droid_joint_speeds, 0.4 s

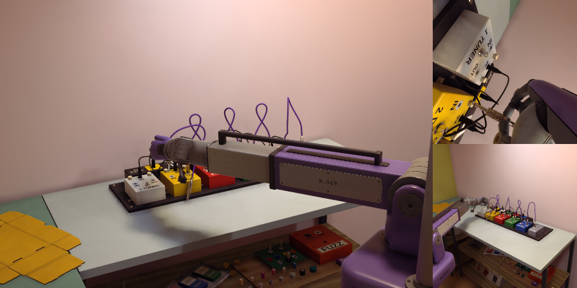R joints -8 88 173 -64 -36 -7, 877 -21 142, 41 -84 -36, 90 44 0, 0, tips 18 37 105, 20 56 103, 7 33 70, -8 29 64, -17 31 56. Torso joints 571. Base. Camera -370 1192 797, 61 -71 -34, -76 -65 -2

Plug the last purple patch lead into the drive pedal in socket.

[0.00, 0.00, 0.002, -0.02, 0.01, -0.01, 1.00, -0.002, -0.008, 0.005, -0.002, 0.008, 0.005, 0.000, 0.000, 0.000, 0.000, 0.000, 0.000, 0.000, 0.000, 0.000, 0.000, 0.000, 0.000, 0.000]
